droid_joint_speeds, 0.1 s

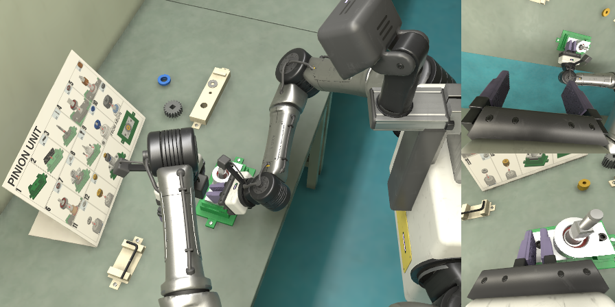R joints 48 41 -88 120 -7 -95 -80, 476 -186 78, 80 -26 -54, -31 -95 0, 12. L joints 98 19 -78 97 98 -99 -117, 492 6 399, 4 -8 -100, -29 -96 6, 94. Torso joints 453. Base. Camera 319 497 1285, 9 -55 -83, -100 -6 -6

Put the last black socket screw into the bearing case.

[0.06, 0.03, 0.11, 0.12, 0.24, -0.07, -0.05, 0.72, 0.00, 0.00, 0.00, 0.00, 0.00, 0.00, 0.00, 0.00, 0.001, 0.000, 0.000, 0.00]
